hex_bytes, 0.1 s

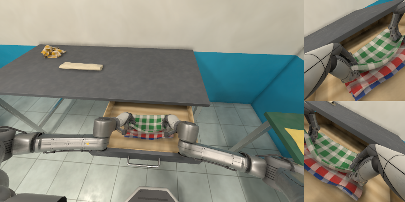R 79 653 370, -23 97 8, -13 -11 99, 13, tips 16 36 135, 24 65 136, 6 65 136, -11 66 131. L -120 653 381, 25 97 4, -25 11 -96, 10, tips 17 -38 134, 25 -64 135, 6 -65 135, -12 -64 131. Base. Head 3 48. Camera 1387, 0 74 67, 100 0 0

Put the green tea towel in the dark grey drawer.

8057F37FD800800800D0F7F27D1801800830800800824800800833802800800800800800800D277F78327FB7FF7CF8047F77CE8018007D3800800800800800800
